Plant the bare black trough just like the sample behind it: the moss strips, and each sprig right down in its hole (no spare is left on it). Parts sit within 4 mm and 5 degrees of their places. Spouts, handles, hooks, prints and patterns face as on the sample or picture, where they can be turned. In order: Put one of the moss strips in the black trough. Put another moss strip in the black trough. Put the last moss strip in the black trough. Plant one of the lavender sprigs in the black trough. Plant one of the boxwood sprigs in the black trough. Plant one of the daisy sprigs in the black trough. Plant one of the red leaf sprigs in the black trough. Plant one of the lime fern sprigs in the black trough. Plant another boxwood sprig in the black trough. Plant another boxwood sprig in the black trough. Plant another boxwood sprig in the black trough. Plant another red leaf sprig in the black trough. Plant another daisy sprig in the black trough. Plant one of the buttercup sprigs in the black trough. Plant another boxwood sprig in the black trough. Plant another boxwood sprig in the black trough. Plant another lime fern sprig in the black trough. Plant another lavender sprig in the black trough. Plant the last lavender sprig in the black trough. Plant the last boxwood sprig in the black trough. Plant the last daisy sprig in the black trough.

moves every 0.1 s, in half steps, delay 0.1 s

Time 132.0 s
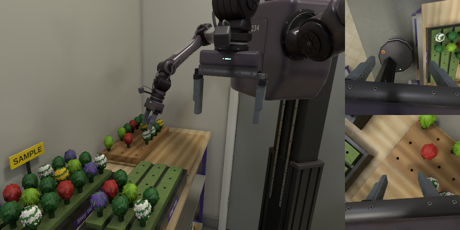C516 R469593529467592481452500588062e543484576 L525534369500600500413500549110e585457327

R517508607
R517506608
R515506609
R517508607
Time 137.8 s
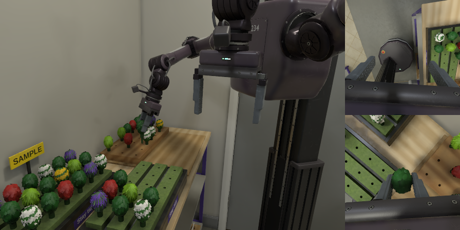C516 R466586490466592482452500588036e522503568 L525534369500600500413500549110e585457327

R509510393e426560422
R511512392e431556414
R511510392
R512510392
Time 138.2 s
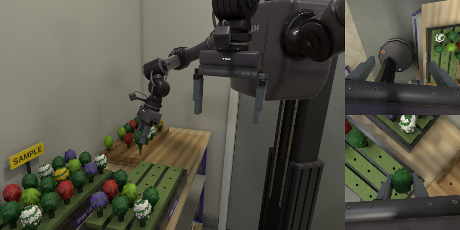C516 R468589466466592482452500588036e506516552 L525534369500600500413500549110e585457327

R514510391
R515510393
R513512393
R511516400
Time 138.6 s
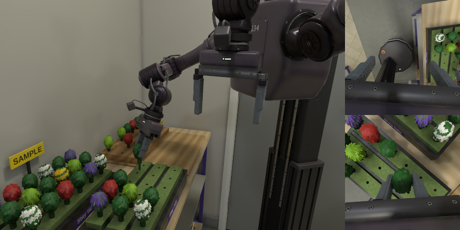C516 R470592442466592482452500588036e496526529 L525534369500600500413500549110e585457327

R511522424e488512426
R508524451
R505516477
hold
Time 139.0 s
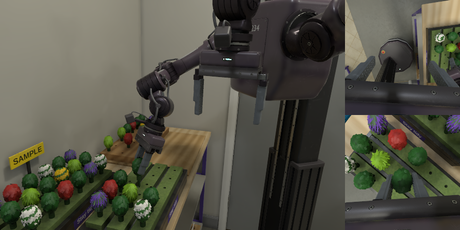C516 R472596424466592482452499588036e493529512 L525534368500600500413500549110e585457327

hold
hold
hold
hold
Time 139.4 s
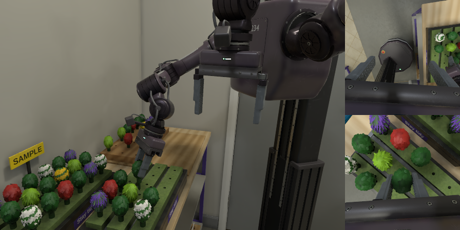C516 R472597424466592482452500588036e493530511 L525534369500600500413500549110e585457327

R501498504
hold
hold
hold
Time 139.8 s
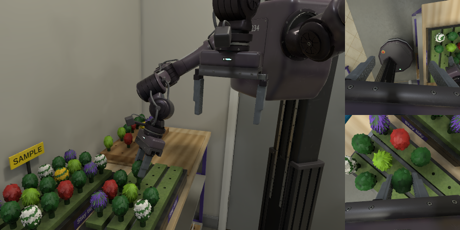C516 R472597424466592482452500588036e493530512 L525534368500600500413500549110e585457327

hold
R501508504
R501518504
R501524504
